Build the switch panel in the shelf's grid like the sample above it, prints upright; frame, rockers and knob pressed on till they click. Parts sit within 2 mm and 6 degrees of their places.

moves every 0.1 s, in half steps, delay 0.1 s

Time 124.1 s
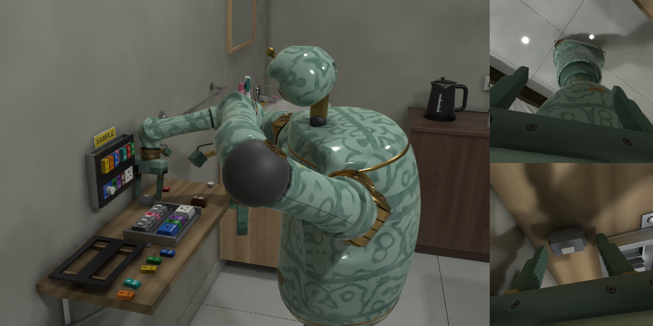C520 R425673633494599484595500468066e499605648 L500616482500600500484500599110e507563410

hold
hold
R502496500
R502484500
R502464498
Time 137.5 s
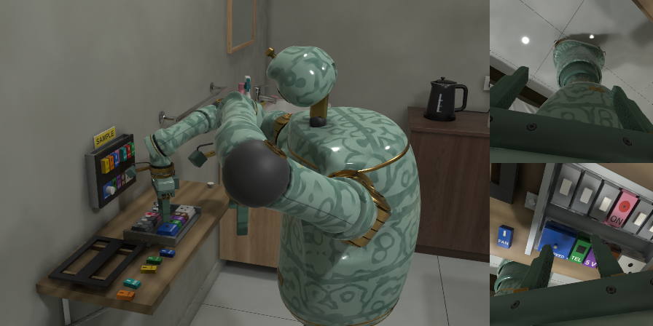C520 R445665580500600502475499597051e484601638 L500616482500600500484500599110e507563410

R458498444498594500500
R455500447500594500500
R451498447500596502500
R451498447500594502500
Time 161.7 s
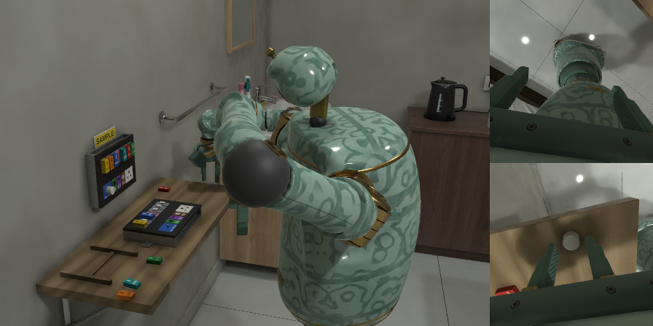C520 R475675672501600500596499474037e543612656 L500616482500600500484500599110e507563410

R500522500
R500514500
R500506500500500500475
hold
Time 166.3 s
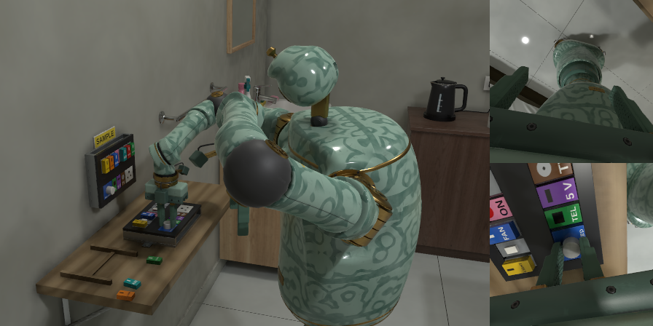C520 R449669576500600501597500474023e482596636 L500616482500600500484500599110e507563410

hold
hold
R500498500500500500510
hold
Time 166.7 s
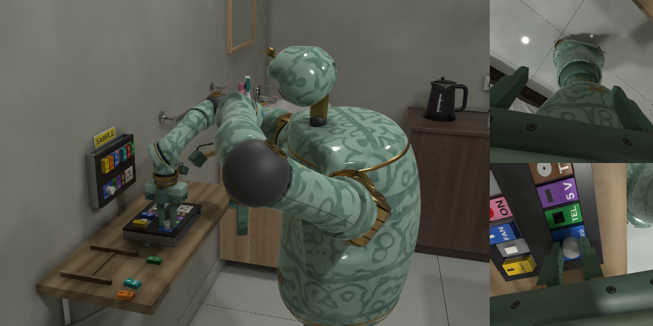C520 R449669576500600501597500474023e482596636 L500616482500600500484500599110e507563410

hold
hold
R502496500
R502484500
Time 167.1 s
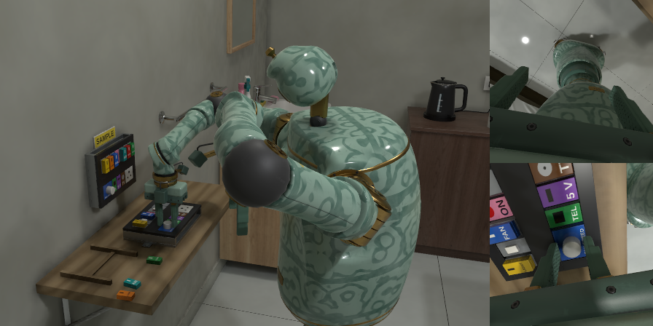C520 R449669576500600501597500474033e482596636 L500616482500600500484500599110e507562410

R499474496500498500503
R497472480e488476486
R493476459500498500504e470476468
R486484427
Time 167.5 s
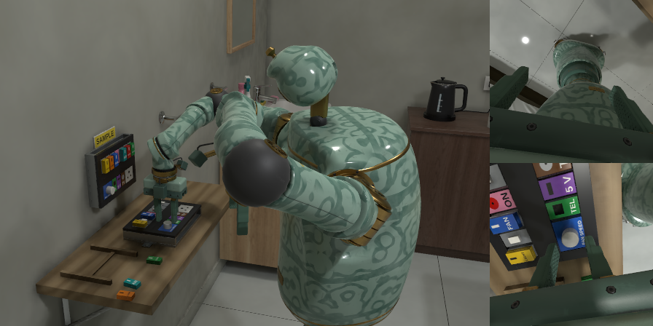C520 R449664573500600501597500475040e482593635 L500616482500600500484500599110e507562410

R480494402500498500503
R475500387
R477500382498498500503
R476498380498496500500
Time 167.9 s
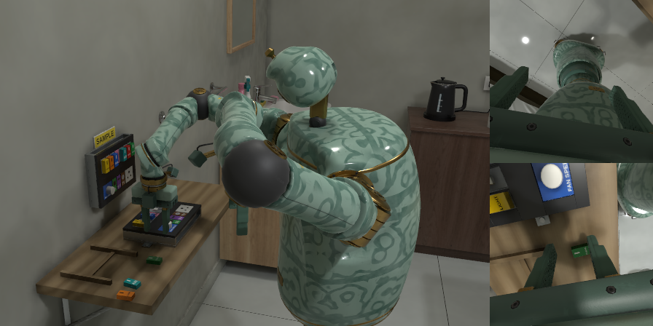C520 R444663552501600501597500476046e469590620 L500616482500600500484500599110e507563410

R476500380498496500503
R476500378
R476502380500498502503
R477512384500496502500
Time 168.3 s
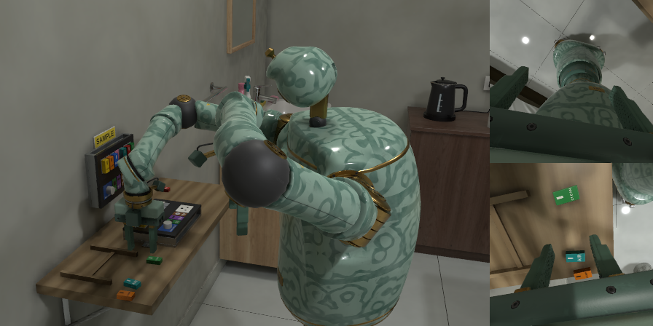C520 R439663527501600501598499478052e460590596 L500616482500600500484500599110e507563410

R478526390498496502500
R482542414
R486550441498498500500
R493542469
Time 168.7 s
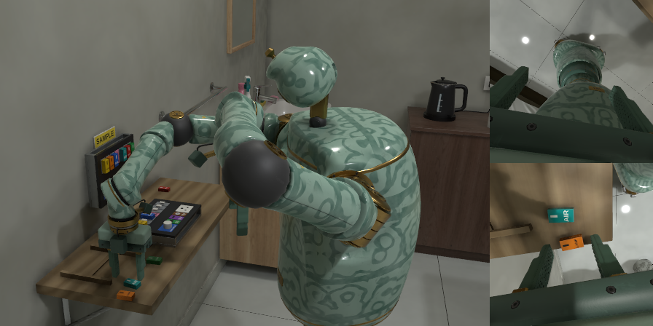C520 R435670506501600501598499480052e458596573 L500616482500600500484500599110e507563410

R496526488
R498512500498500502500
hold
hold
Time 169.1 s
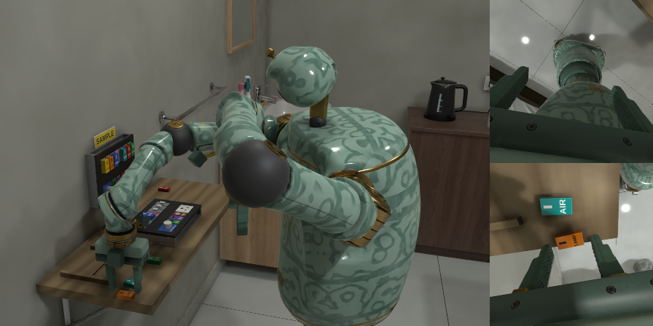C520 R435675503501600500598500481052e458601568 L500616482500600500484500599110e507563410

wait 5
R500498502
hold
hold
hold
R500508500
R500516500
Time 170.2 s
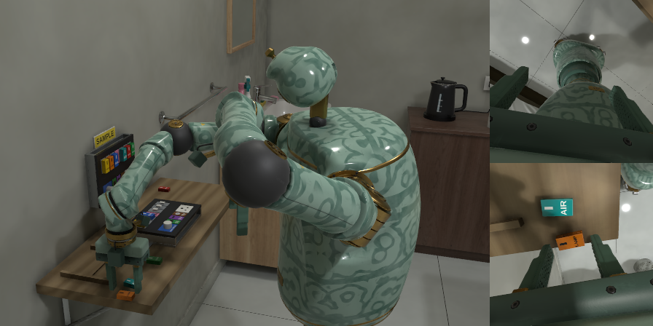C520 R435675504500600500598500481052e458601569 L500616482500600500484500599110e507563410

R500520500
R500518500
R502514500
R502506500500500500474
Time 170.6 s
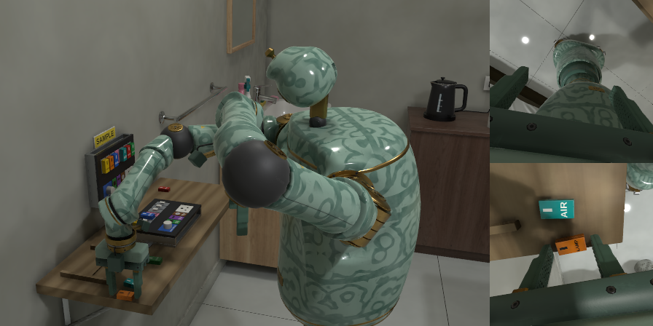C520 R434679504500600500598500481052e458603568 L500616482500600500484500599110e507563410

hold
R500500502
hold
R500496500
R500484500
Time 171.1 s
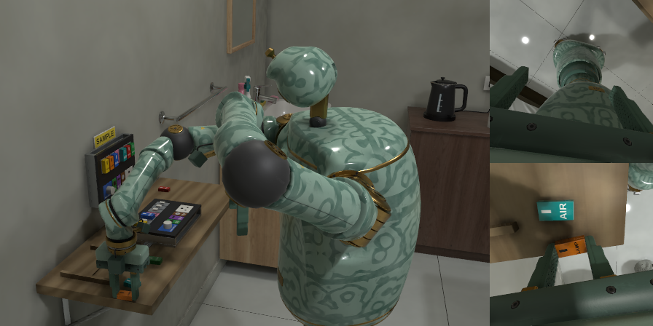C520 R435680504501600500598500481037e458604568 L500616482500600500484500599110e507563410

R500466502
R503442516e499452518
R502426536e498442537
R499434569502502500500
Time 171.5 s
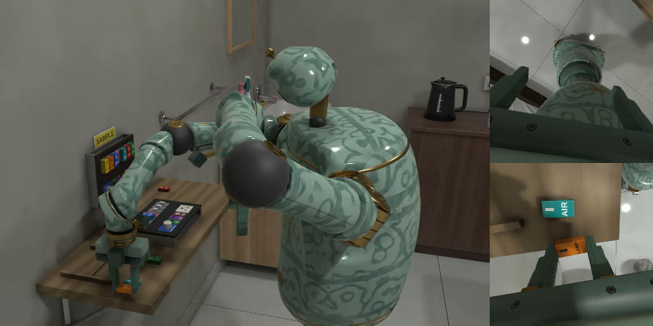C520 R434673505500600500598500481037e458599570 L499616482500600501484500599110e507563410

R498458600
R496480620500504500500
R497492630
R497498632502504498500
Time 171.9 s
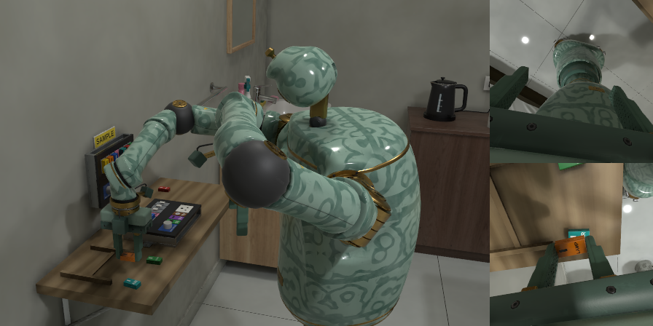C520 R434663523499600500598501479037e459591589 L499616482500600501484499599110e507563410

R497500630
R495502629502502500500
R495500631500504500500
R497500630
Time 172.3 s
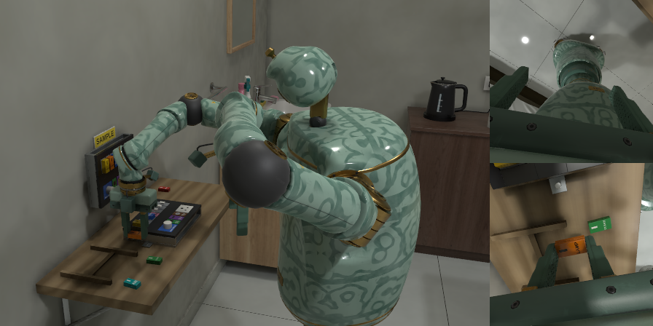C520 R432663551500600500597500477037e465592612 L500616482500600501484499599110e507563409

R498500626502502500500
R498502610502502500500
R498504587
R499510553502502500500
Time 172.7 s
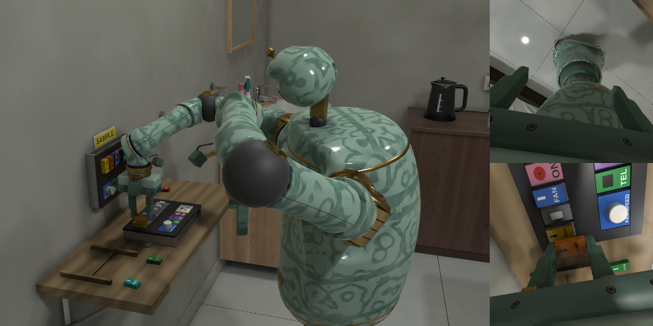C520 R431663577500600500597500475037e477594630 L500616482500600501484500599110e507563410

R500514524
R499510506
hold
hold
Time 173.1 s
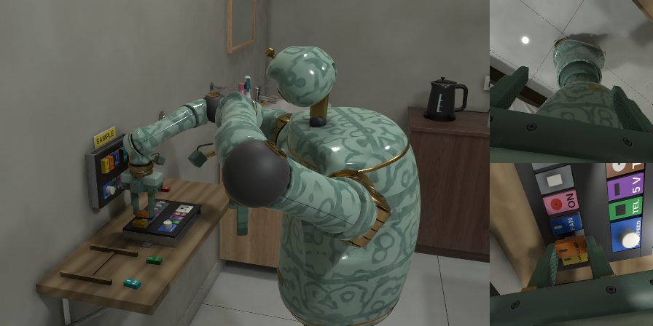C520 R431666584500600501597500474037e480596634 L500616482500600501484500599110e507563410

hold
R500506500498500500500
R500512500
R500514500
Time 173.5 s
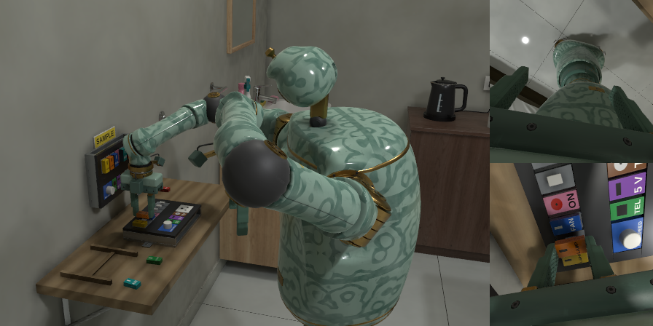C520 R431667584500600501597500474037e480596634 L500616482500600500484500599110e507563410

R500514500e500500500
R502514500e500500500
R502514500e500502500
R502520500
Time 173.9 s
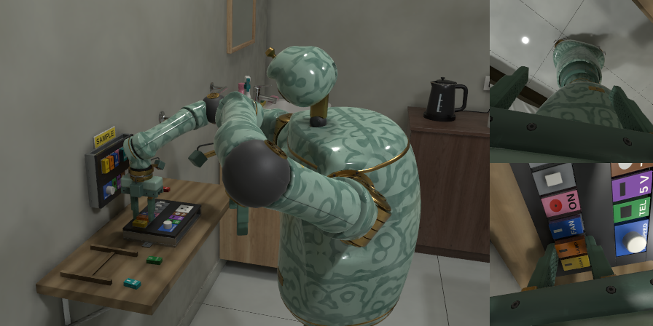C520 R431669584500600500597500474037e480597634 L500616482500600500484500599110e507563410

R500518500
R500522500
hold
R500514500
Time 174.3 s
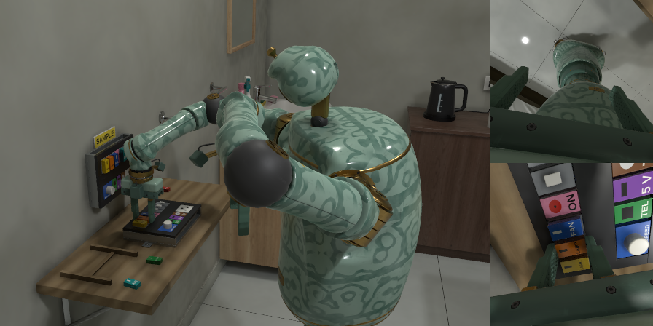C520 R431670584500600500597500474037e479597633 L500616482500600500484500599110e507563410

R502508500498500500500
R502502500
R502498500
hold
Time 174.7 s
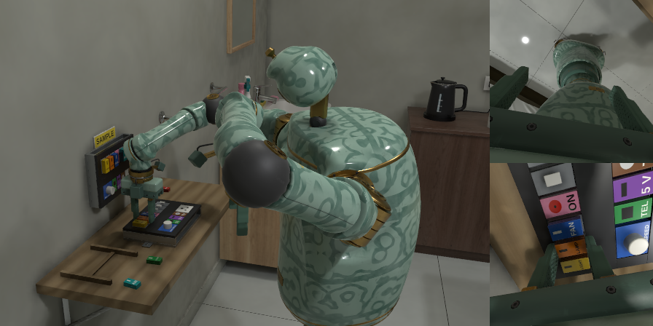C520 R431670584500600500597500474037e480597634 L500616482500600500484500599110e507563410

R500498500
hold
hold
R500498500500500500510
hold
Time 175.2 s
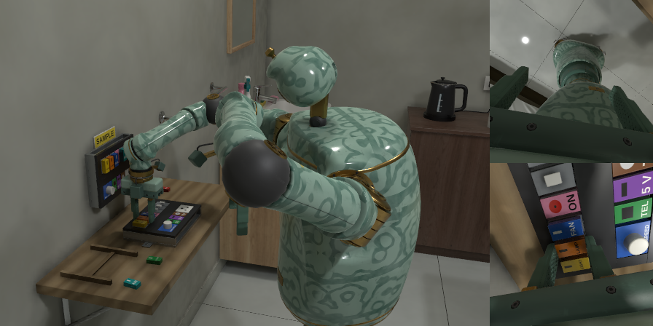C520 R431670584500600500597500474040e480597634 L500616482500600500484500599110e507563410

R502498500
hold
R502496500
R500482500
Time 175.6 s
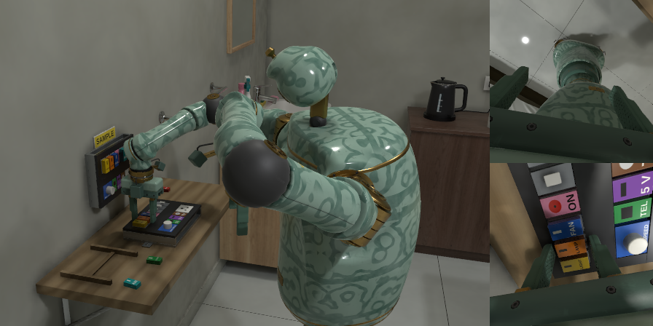C520 R431670584500600500597500474047e480597634 L500616482500600500484500599110e507563410

R501470494
R504468473500502500500
R504474449500504500500
R506486414502506500500
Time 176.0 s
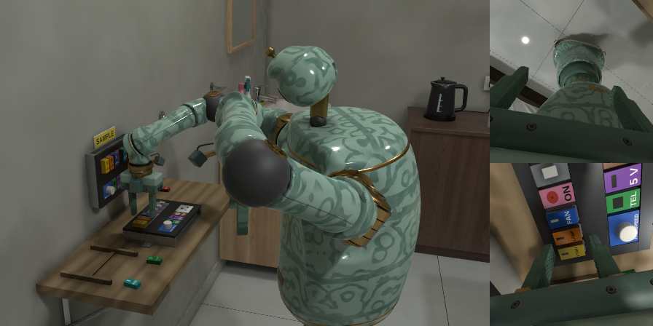C520 R431664580500600499596500473047e479595633 L500616482500600500484500599110e507563410

R508494387502506500503
R509498373500506500500
R509498373500508500500e447484409
R509500371500508500500e451484401
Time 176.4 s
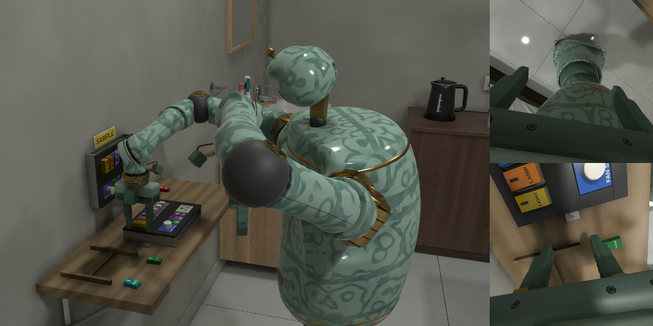C520 R433663556500600500595500469050e469592620 L500616482500600500484500599110e507563410

R509500369498508500500e456492392
R509508371498508500500e463502388
R508522377498506500500e472512389
R508540399498506500500
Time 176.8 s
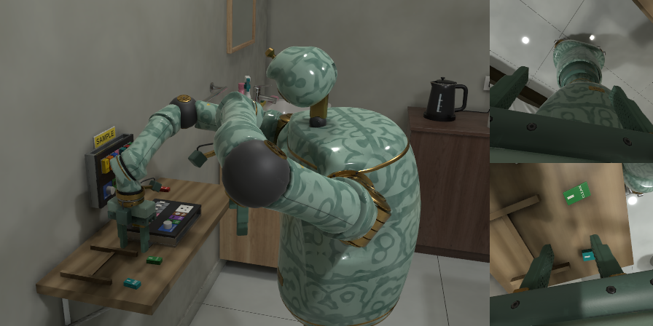C520 R435664529500600501593500463050e460590597 L500616482500600500484500599110e507563410

R504552428
R502544461498502500500
R500528486
R500512500
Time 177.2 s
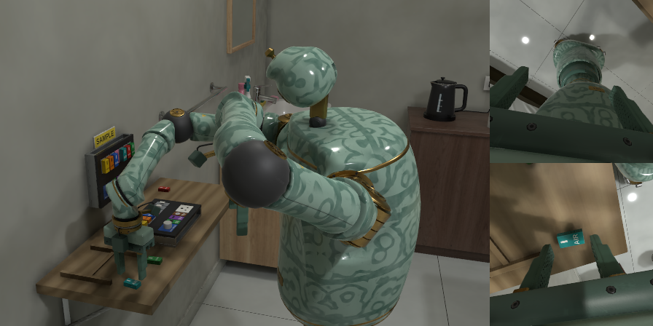C520 R436673516501600500592500461050e457596581 L499616482500600500484500599110e507563410

R500504502500500502500
hold
hold
R500508500
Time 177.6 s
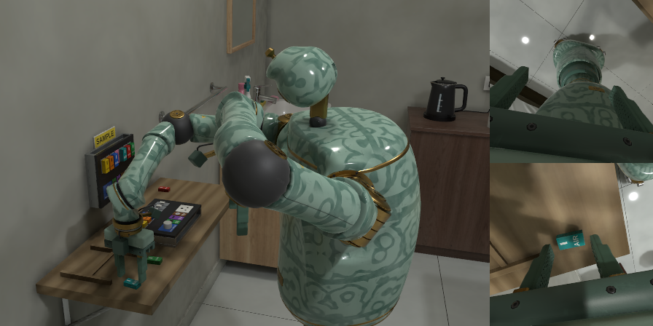C520 R436675516500600500592500461050e457597580 L500616482500600500484500599110e507563410

R500516502
R500520502500498500500
R500518500
R500514500
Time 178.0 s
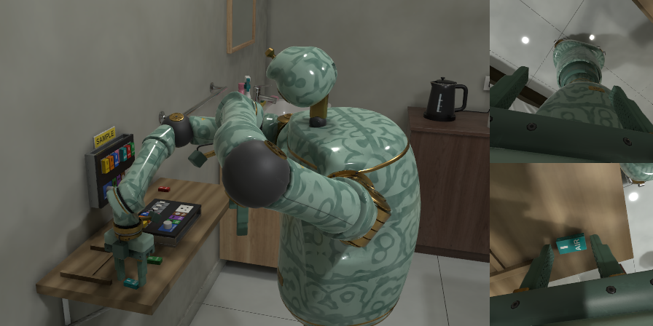C520 R436678516500600500592500461050e457599580 L500616482500600500484500599110e507563410

R500508500500500500476
hold
R502500500
hold
R502496500
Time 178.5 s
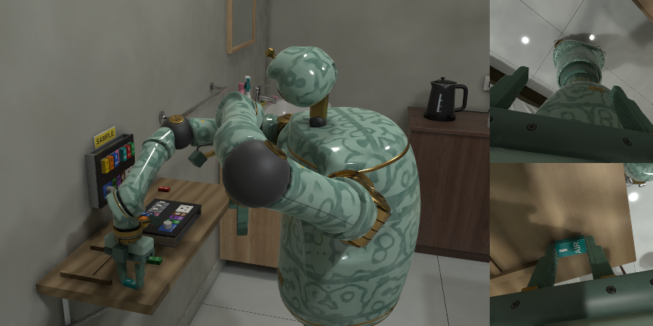C520 R436679516500600500592500461037e457600580 L500616482500600500484500599110e507563410

R502482502
R501462504
R501438520
R501424542500498500500
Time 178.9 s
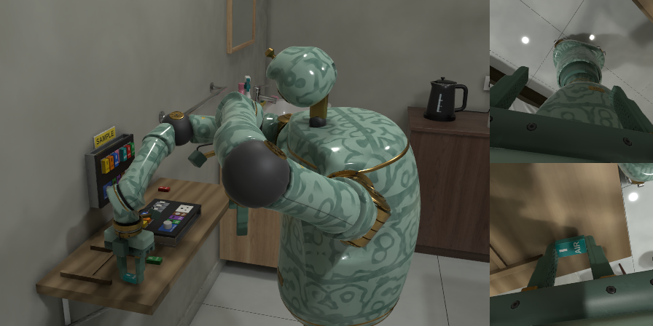C520 R436674516500600500592500462037e457598581 L500616482500600500484500599110e507563410

R503436579500496498500
R504464611500494498500
R503484631
R502494637502494500500
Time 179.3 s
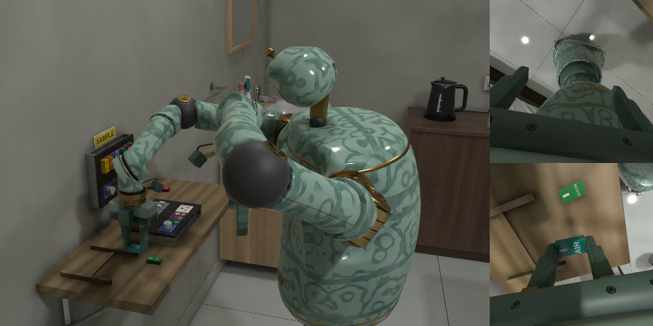C520 R436663535500600499593500464037e460590597 L500616482500600501484499599110e507563410

R502500637502494500500
R504502635502494500500
R502502637502494500500
R502500637502494500500e569510588
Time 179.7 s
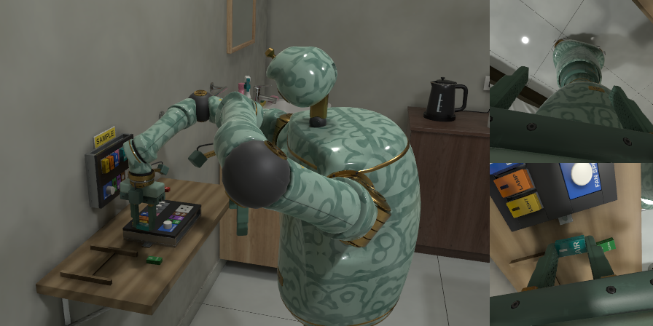C520 R436663563499600500595501468037e470592621 L500616482500600501484499599110e507563409

R504500637502494498500e572508577
R504500635e572512567
R502502621500496500500e568516558
R502506599500496502500e553510540
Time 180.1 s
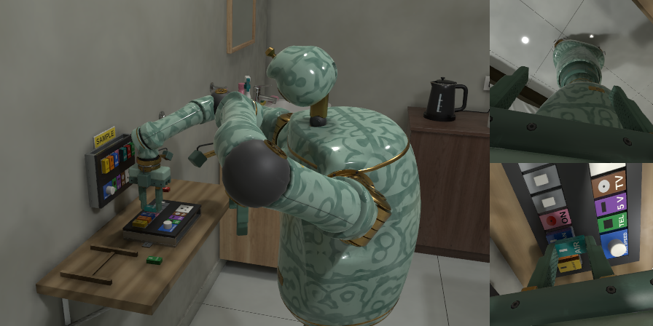C520 R436663591500600500596500472037e485594639 L500616482500600501484500599110e507563410

R502512562502496500500e532510523
R501514528502498500500
R501512508
hold
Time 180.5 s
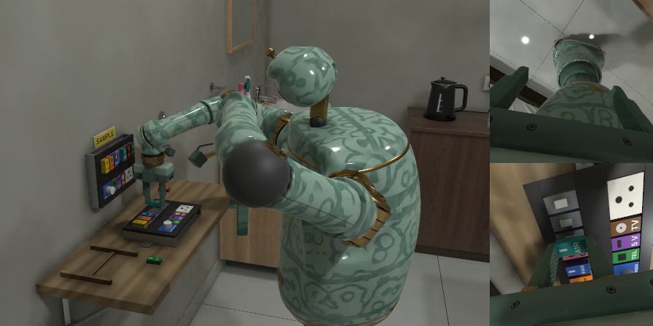C520 R436665603500600500597500474037e493597644 L500616482500600501484500599110e507563410

hold
hold
R500506500
R500512500
R500514500498500500500
